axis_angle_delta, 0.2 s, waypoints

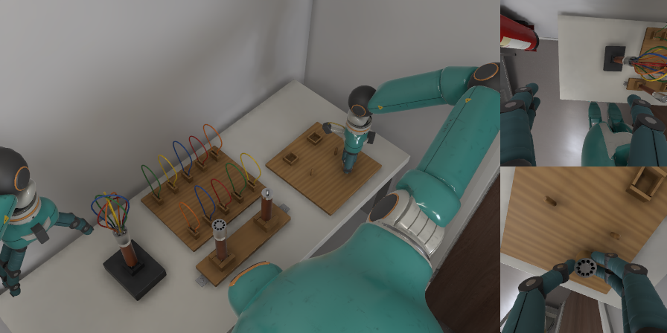R 305 -517 44, 1 0 -100, 49 -87 0, 21, tips 0 -19 145, 12 19 147, -12 20 146. L 430 209 352, 2 1 -100, 0 -100 -1, 126, tips 0 75 145, 12 -74 147, -12 -74 147. Base. Camera -105 275 1155, 42 -43 -80, -72 -70 0

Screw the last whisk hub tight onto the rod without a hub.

right position: 0.1 0.7 2.1; rotation: 0.00 0.00 1.00 2.0; gripper: 0.6; thumb: 0.0 1.4 -0.6; index: 0.0 -1.4 -0.4; middle: 0.0 -1.2 -0.4
left position: 0.0 0.0 0.0
base: 0.0 0.0 0.0
